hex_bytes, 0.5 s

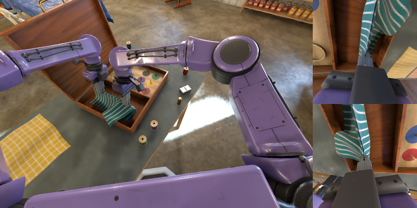R -140 498 330, -10 97 -20, 44 23 87, 3. L -273 498 398, -10 97 -21, -44 -23 -87, 3. Base. Camera 582, 0 84 54, 100 0 0

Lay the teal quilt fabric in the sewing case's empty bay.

8099AC8DC97D8027FCF6A7F86548E26857FC7E9F52800800800
